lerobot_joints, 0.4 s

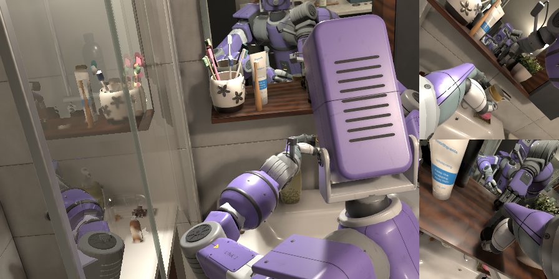R joints 120 61 -60 72 51 -99 43, 556 -509 382, 0 0 -100, 71 -71 0, 35, tips 15 24 124, 21 74 125, 4 75 125, -12 70 122. L joints 98 -6 -81 81 -141 18 -63, 433 -371 316, -37 -91 -18, -93 38 0, 35, tips 15 -21 124, 21 -71 126, 4 -72 125, -12 -65 122. Torso joints 451. Camera -292 635 938, 69 -58 -42, -68 -72 -12
{"right_j1.pos": 119.6, "right_j2.pos": 61.1, "right_j3.pos": -60.2, "right_j4.pos": 71.9, "right_j5.pos": 51.3, "right_j6.pos": -98.9, "right_j7.pos": 42.6, "right_grip.pos": 36, "right_thumb_x.pos": 15.3, "right_thumb_y.pos": 24.3, "right_thumb_z.pos": 123.7, "right_index_x.pos": 20.8, "right_index_y.pos": 73.7, "right_index_z.pos": 125.0, "right_middle_x.pos": 3.8, "right_middle_y.pos": 74.9, "right_middle_z.pos": 124.9, "right_ring_x.pos": -12.4, "right_ring_y.pos": 69.5, "right_ring_z.pos": 121.8, "left_j1.pos": 97.7, "left_j2.pos": -5.9, "left_j3.pos": -81.4, "left_j4.pos": 81.1, "left_j5.pos": -140.6, "left_j6.pos": 18.3, "left_j7.pos": -62.9, "left_grip.pos": 37, "left_thumb_x.pos": 15.3, "left_thumb_y.pos": -21.3, "left_thumb_z.pos": 124.0, "left_index_x.pos": 20.6, "left_index_y.pos": -71.2, "left_index_z.pos": 125.5, "left_middle_x.pos": 4.1, "left_middle_y.pos": -72.0, "left_middle_z.pos": 125.3, "left_ring_x.pos": -12.3, "left_ring_y.pos": -65.3, "left_ring_z.pos": 121.6, "t1.pos": 451.2}

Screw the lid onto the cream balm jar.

{"right_j1.pos": 119.6, "right_j2.pos": 61.0, "right_j3.pos": -60.3, "right_j4.pos": 71.9, "right_j5.pos": 51.4, "right_j6.pos": -98.9, "right_j7.pos": 42.6, "right_grip.pos": 22, "right_thumb_x.pos": 16.1, "right_thumb_y.pos": 38.0, "right_thumb_z.pos": 120.8, "right_index_x.pos": 20.1, "right_index_y.pos": 62.4, "right_index_z.pos": 123.0, "right_middle_x.pos": 3.9, "right_middle_y.pos": 68.8, "right_middle_z.pos": 123.9, "right_ring_x.pos": -12.5, "right_ring_y.pos": 69.4, "right_ring_z.pos": 121.9, "left_j1.pos": 97.8, "left_j2.pos": -5.9, "left_j3.pos": -81.4, "left_j4.pos": 81.1, "left_j5.pos": -140.5, "left_j6.pos": 18.3, "left_j7.pos": -62.9, "left_grip.pos": 21, "left_thumb_x.pos": 19.1, "left_thumb_y.pos": -58.7, "left_thumb_z.pos": 109.8, "left_index_x.pos": 20.1, "left_index_y.pos": -47.6, "left_index_z.pos": 118.3, "left_middle_x.pos": 4.0, "left_middle_y.pos": -58.8, "left_middle_z.pos": 121.1, "left_ring_x.pos": -12.3, "left_ring_y.pos": -65.4, "left_ring_z.pos": 121.6, "t1.pos": 451.2}
